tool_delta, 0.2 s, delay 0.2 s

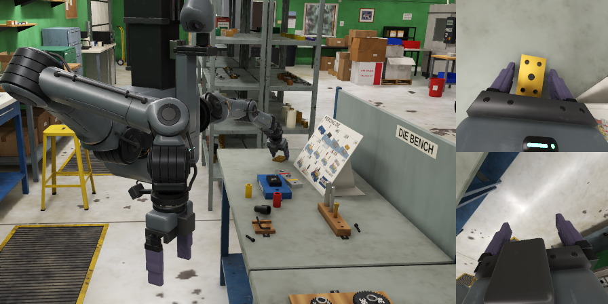R -99 468 772, 0 100 0, -42 0 -91, 94. L 296 706 2271, 29 82 49, 86 0 -51, 67. Base. Camera 730, 1 29 96, 100 -3 0

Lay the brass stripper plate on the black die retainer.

R500500500 L498501503500500500460 B500500500
